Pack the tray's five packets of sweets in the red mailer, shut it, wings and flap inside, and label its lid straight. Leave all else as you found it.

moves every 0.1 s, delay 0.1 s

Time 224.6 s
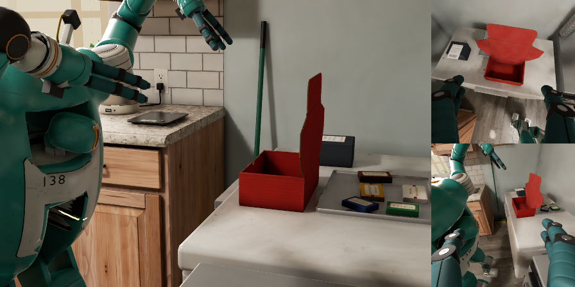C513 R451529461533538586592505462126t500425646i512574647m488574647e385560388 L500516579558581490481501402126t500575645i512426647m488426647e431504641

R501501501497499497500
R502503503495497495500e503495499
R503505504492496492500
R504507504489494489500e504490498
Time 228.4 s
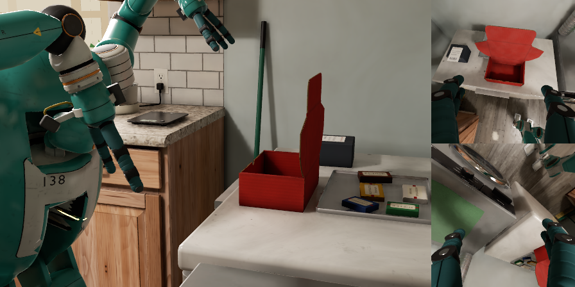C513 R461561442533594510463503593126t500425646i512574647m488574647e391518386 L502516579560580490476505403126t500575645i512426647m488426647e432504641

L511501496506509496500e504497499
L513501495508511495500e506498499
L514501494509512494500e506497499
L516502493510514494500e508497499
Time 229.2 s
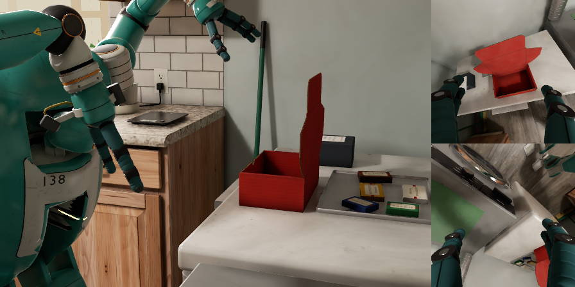C513 R461561442532594510463503593126t500425646i512574647m488574647e391519386 L515517573567573487446537424126t500575645i512426647m488426647e439502640

L520503487517521490500e511497499
L520505486518522489500e512496497
L520506484519523488500e512497497
L520506483521524487500
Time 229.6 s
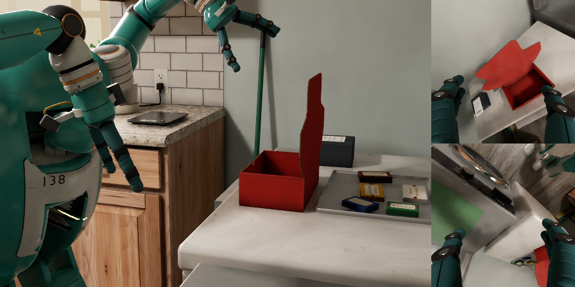C513 R461561442533594510463503593126t500425646i512574647m488574647e391518386 L524519568573567483434561457126t500575645i512426647m488426647e444500639

L519507482522525487500
L518508480523526487500
L517509479524527485500
L515511477525528484500
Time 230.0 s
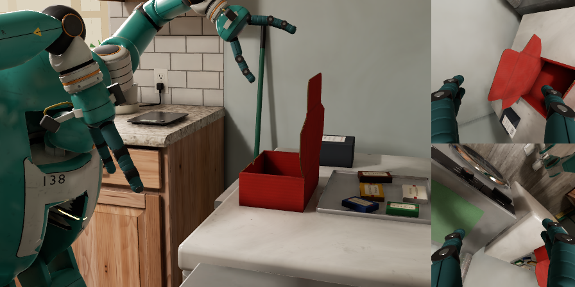C513 R461561442533594510463503593126t500425646i512574647m488574647e391518386 L532522559576560475440580507126t500575645i512426647m488426647e451499637

L512512476526529483500
L510514474526530482500
L508515473526530482500
L505516472527531481500
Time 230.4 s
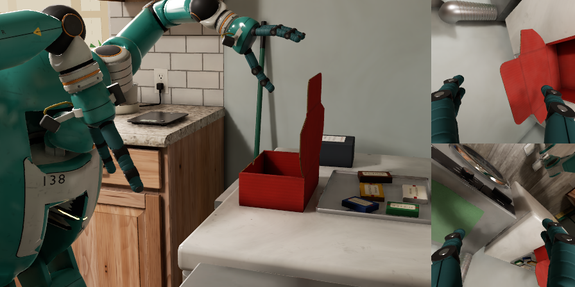C513 R461561442533594510463503593126t500425646i512574647m488574647e391518386 L538527548577552463475578558126t500575645i512426647m488426647e458499635

L502517472526531479500
L500515470526533475500e515505496
L498508470526534469500
L494500472524534464500
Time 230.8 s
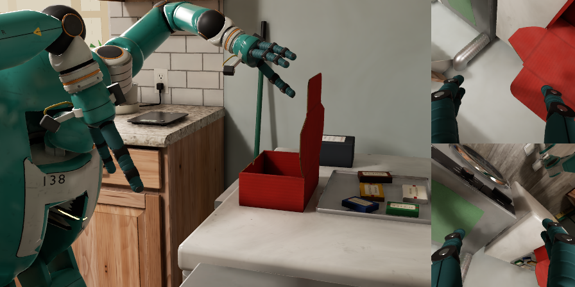C513 R461561442533594510463503593126t500425646i512574647m488574647e391519386 L539534535571545447532546583126t500575645i512426647m488426647e465500633

L488496476521533463500
L482495479520532463500
L477493481520532461500
L474491484520532460500
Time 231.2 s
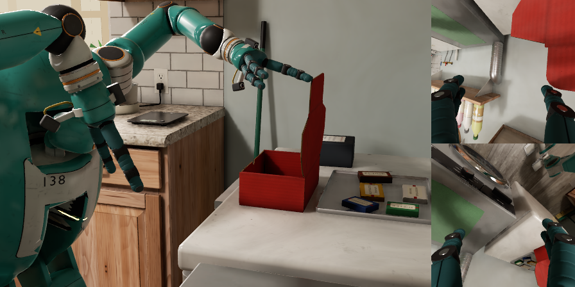C513 R461561442533594510463503593126t500425646i512574647m488574647e391518386 L533532524560530426579488560126t500575645i512426647m488426647e464500633

L470493488521532459500
L466498491522532458500
L461503491522535458500
L458503491520538460500
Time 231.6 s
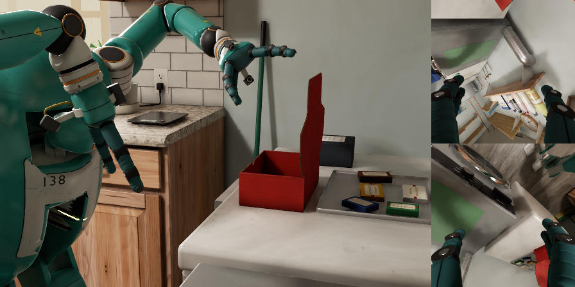C513 R461561442533594510463503593126t500425646i512574647m488574647e391518386 L518530518536527411569428506126t500575645i512426647m488426647e460497633

L457504492517539463500
L459505497515539465500
L463509503514537467500e509508500
L469513509514536469500
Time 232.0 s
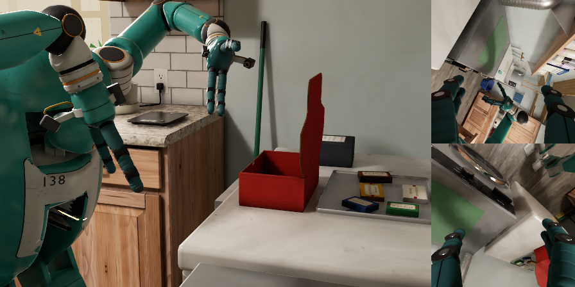C513 R461561442533594510463503593126t500425646i512574647m488574647e391518386 L500532516501541409511409459126t500575645i512426647m488426647e462499633

L476515515514534471500
L482516519514532473500
L488516522514530474500
L494515525514528476500e508505499
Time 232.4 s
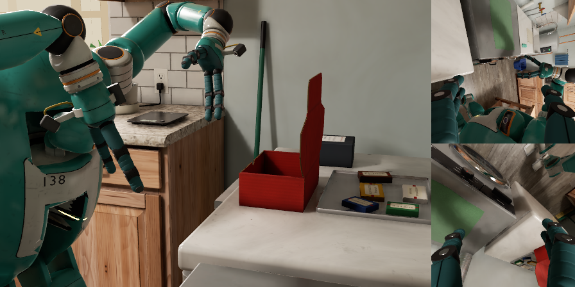C513 R461561442533594510463503593126t500425646i512574647m488574647e391518386 L489540523482563425451428451126t500575645i512426647m488426647e465500632

L499514526514527478500
L503512526514524480500
L505510526514522483500
L507507526513520484500
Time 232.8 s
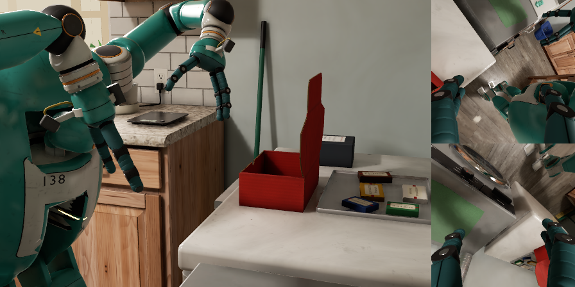C513 R462561442533594510463503593126t500425646i512574647m488574647e391518386 L489546535481583448416459465126t500575645i512426647m488426647e467501632

L509505524512518486500
L510503523512516488500
L510502521511514490500e507504498
L510500518510512491500
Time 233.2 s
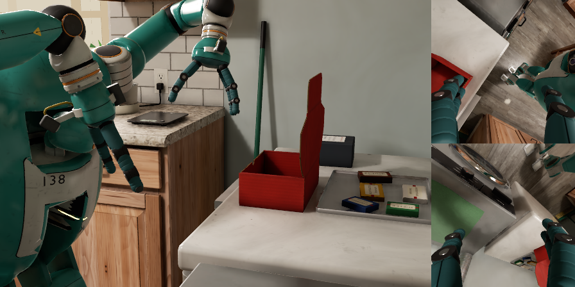C513 R461561442533594510463503593126t500425646i512574647m488574647e391518386 L493548546487594468403481484126t500575645i512426647m488426647e469502631

L509499516509510492500
L507499514508508494500
L506499512507506495500
L505499509505505496500
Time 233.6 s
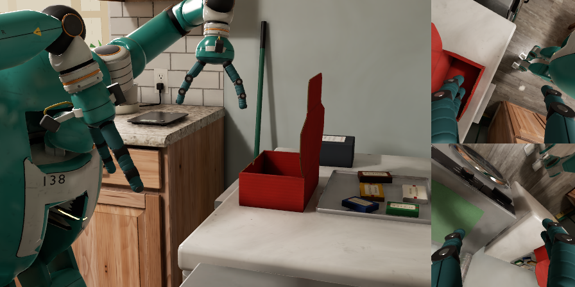C513 R461561442533594510463503593126t500425646i512574647m488574647e391518386 L497548553494598482400493496126t500575645i512426647m488426647e470502631

L503499506503503498500
L502499503502502499500
hold
hold
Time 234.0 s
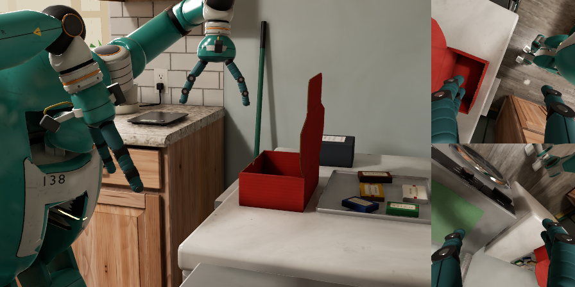C513 R461561442533594510463503593126t500425646i512574647m488574647e391518386 L498547555496599486400496501126t500575645i512426647m488426647e471502631

L500500500
B500502498
B499507495
B497513492
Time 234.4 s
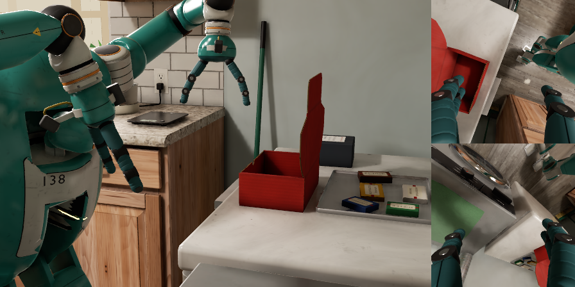C513 R461561443533594510463503593126t500425646i512574647m488574647e390518387 L498547555496599487400496501126t500575645i512426647m488426647e472502631

B496519489
B496524486
B495528483
B494531480
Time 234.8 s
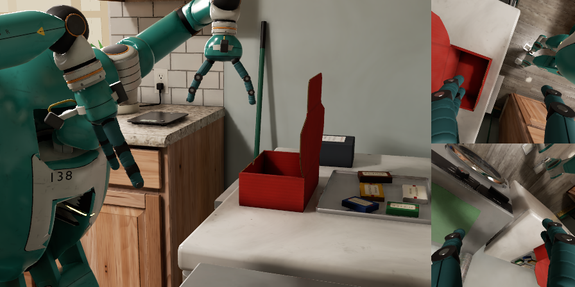C513 R462561449533594509467503594126t500425646i512574647m488574647e388518396 L504547560496599487400496505126t500575645i512426647m488426647e480502637

B494533479
B494535478
B494536477
B493536477
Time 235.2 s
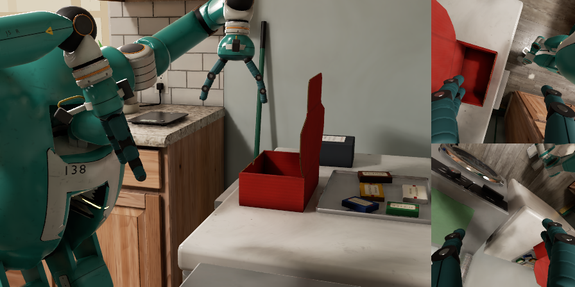C513 R463561459534594506473503596126t500425646i512574647m488574647e386518411 L512547567495599487401496512126t500575645i512426647m488426647e493502645

B493536477
B494534479
B495531481
B495528483
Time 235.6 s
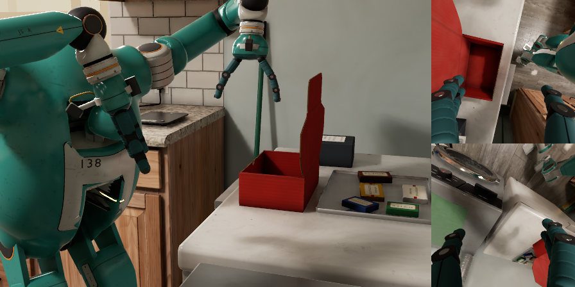C513 R464561469534594504480503598126t500425646i512574647m488574647e385518426 L520547574494599487402496518126t500575645i512426647m488426647e507502652

B496523485
B496519488
B497514491
B498509494
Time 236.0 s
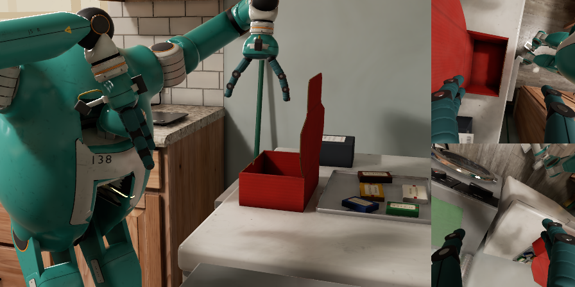C513 R466561474534594503483503599126t500425646i512574647m488574647e384518434 L525547577493599487402496522126t500575645i512426647m488426647e515502656

hold
hold
hold
hold
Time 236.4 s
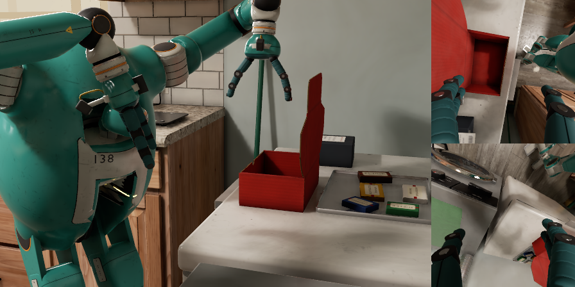C513 R465561475534594503484503599126t500425646i512574647m488574647e384518435 L526547577493599488403496522126t500575645i512426647m488426647e515502656

hold
hold
hold
Rt500501500i500499500m500499500 L500501501t500499500i500501500m500501500
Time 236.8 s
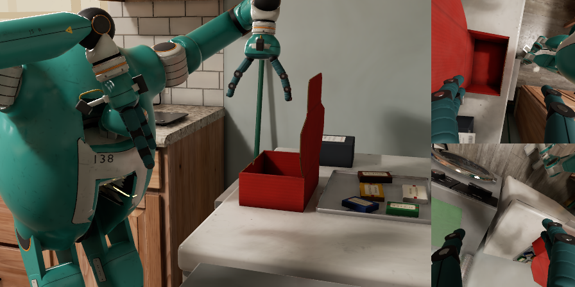C513 R466561475534594503484503599126t500425646i512574647m488574647e384518435 L526547577493599488403496522126t500575645i512426647m488426647e515502656

Rt500509500i500491500m500491500 L504506506t500491500i500509500m500509500
Rt500512500i500488500m500488500 L510514514499500498500t500488500i500512500m500512500
Rt500511500i500489500m500489500 L515522522498499495500t500489500i500511500m500511500
Rt500508499i500490499m500490499 L519529529497499492500t500492500i500511500m500511500
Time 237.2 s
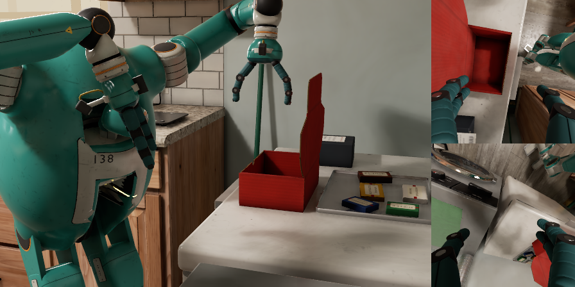C513 R466561475534594503484503599109t500436646i512562647m488562647e384518435 L530553582497599486402500522109t500564646i512438647m488438647e508501661

Rt500506500i500489500m500489500 L522532532497499495500t500493500i500511500m500511500
Rt500506500i500489500m500489500 L524533534499500499500t500494500i500511500m500511500
Rt500506500i500488500m500488500 L525534534500500499500t500494500i500504500m500504500
Rt500507500i500489500m500489500 L524534533501499497500t500494500i500504500m500504500e487500506
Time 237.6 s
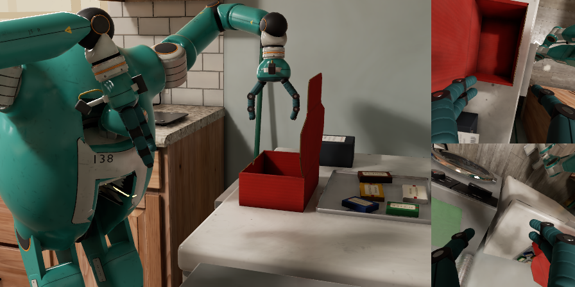C513 R466561475534594503484503599088t500444646i512549647m488549647e384518435 L540567597501599484402504521090t500556646i512449647m488449647e497499667

Rt500508500i500489500m500489500 L522531531501500501500t500495500i500499500m500499500e497502503
Rt500508500i500488500m500488500 L520526527500501505500i500507500m500507500e507503498
Rt500509500i500488500m500488500 L514518519500501505500t500500499i500502500m500502500
Rt500509500i500488500m500488500 L508511510t500500499i500501500m500501500
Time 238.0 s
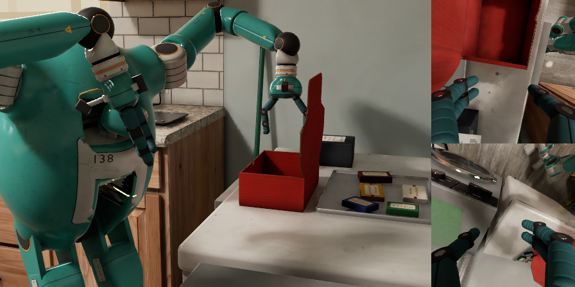C513 R466561475534594503484503599065t500453646i512536647m488536647e384518435 L547579608496599484402500522082t500551646i512453647m488453647e498500667

Rt500509500i500495500m500495500 L503504504t500487500i500509500m500509500
Rt500511500i500495500m500495500 L500501501t500497500i500500499m500500499
Rt500512500 Lt500494500i500504500m500504500
Rt500502499i500496499m500496499 Lt500504500i500496500m500496500
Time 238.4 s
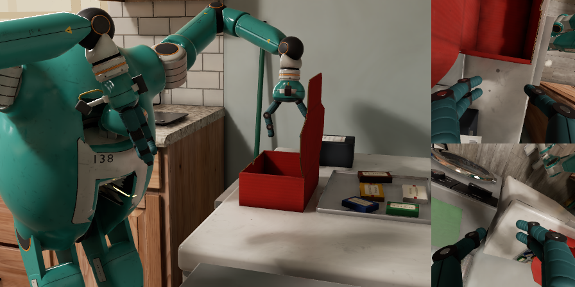C513 R465561475534594503484503599046t500466646i512529647m488528647e384518435 L548580609496599485402500522073t500546646i512455647m488455647e498500667

Rt500511497i500489497m500489497 Li500497500m500497500
Rt500504499i500497499m500497499 L500501499
Rt500513498i500493499m500493499 L501511499497499500500t500502500
Rt500500501i500505501m500505501 L502523498494499501500
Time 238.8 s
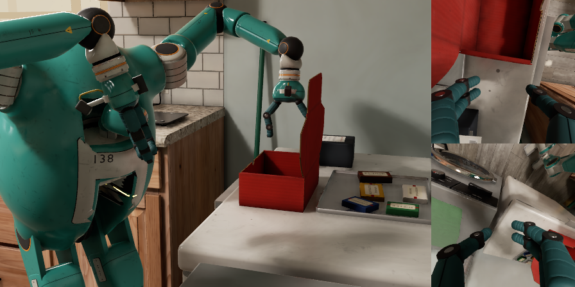C513 R465561475534594503484503599031t500474644i512522645m488522645e384518435 L548582609497598483402500521078t500548646i512453647m488453647e498500667

Ri500505501m500505501 L503536497491500502500
L503543495490500502500
L500537490492500502500
L497525484495500501500
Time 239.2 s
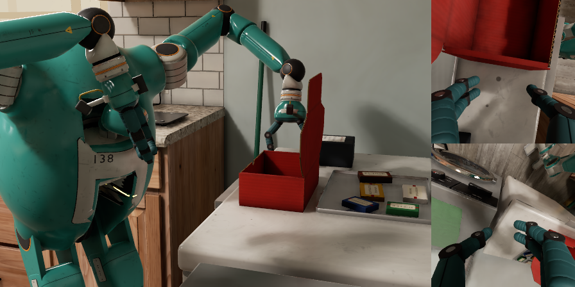C513 R466561475534594503484503599037t500473645i512526646m488526646e384518435 L549598606493595471402500521079t500549646i512453647m488453647e505502665

L495513483497500500500
L494505483
L492500478
L489500469
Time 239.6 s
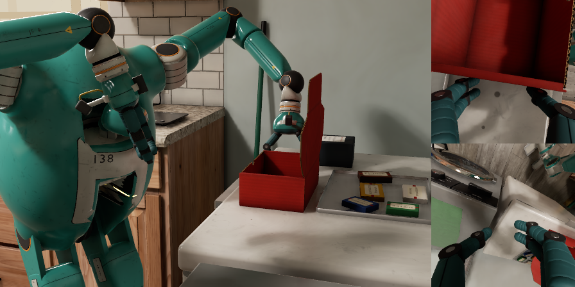C513 R465561475534594503484503599037t500472645i512527646m488527646e384518435 L546601598493595468402500522079t500549646i512452647m488453647e509503662

L487500463
L486500460
L486499460i500499500
L486499460
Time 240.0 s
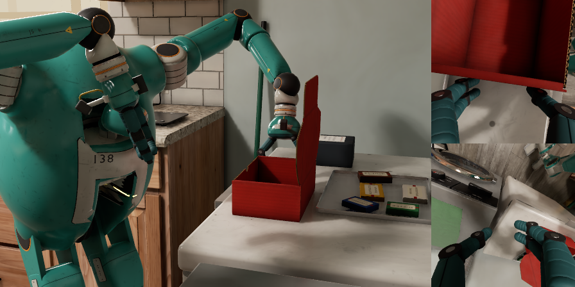C513 R466561475534594503484503599037t500472645i512527646m488527646e384518435 L541601581493595468402500521079t500549646i512452647m488453647e517506657

L486500459
L486500459
L485500459
L486500460
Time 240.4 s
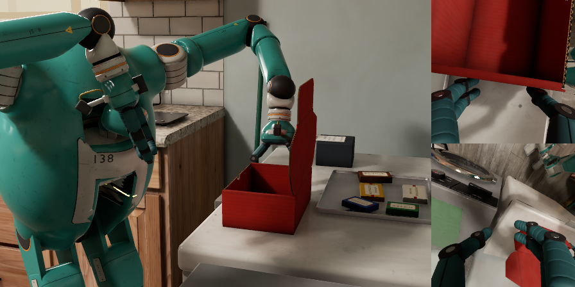C513 R466561475534594503484503599037t500472645i512527646m488527646e384518435 L535601563493595468402500522080t500549646i512452647m488453647e528511647

L487500462e522510469
L488500465e521508470
L491499473e514505476
L494499485501499500500i500501500
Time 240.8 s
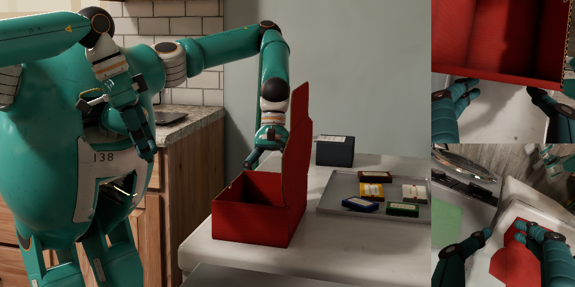C513 R465562475534594503484503599037t500472645i512527646m488527646e384519435 L530601549493595468402500522080t500549646i512451647m488453647e536515635

L501485502
L506476520500500500500
L509469528
L508468526
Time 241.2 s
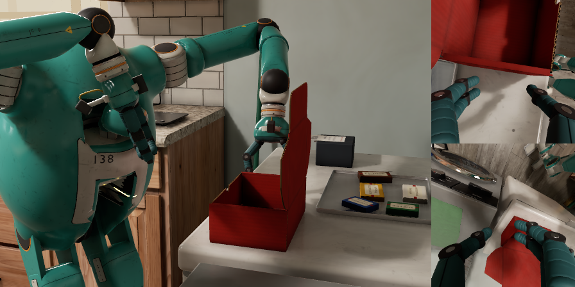C513 R466561475534594503484503599037t500472645i512527646m488527646e384518435 L532592554494595468402501521079t500549646i512452647m488453647e531510643

L506476518
L503487510
L502494504
hold
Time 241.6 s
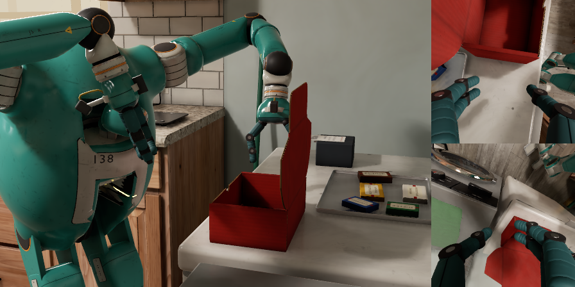C513 R466561475534594503484503599037t500472645i512527646m488527646e384518435 L533585560494595468402500521079t500549646i512452647m488453647e525508649

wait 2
L500501501 B500500499
L500501503 B500500496
L501500507500498500500 B500500493
L501500510500497500500 B500500489
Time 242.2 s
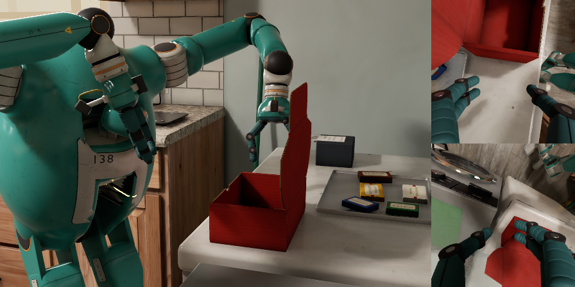C513 R465561474534594503484503599037t500472645i512527646m488527646e383518435 L534585560493595468402500521079t500549646i512452647m488453647e525507649

L500500513500497500500 B500500485
L500500514500497500500 B500499482
L501500516500496500500 B500499480
L501500517500496500500 B500500479
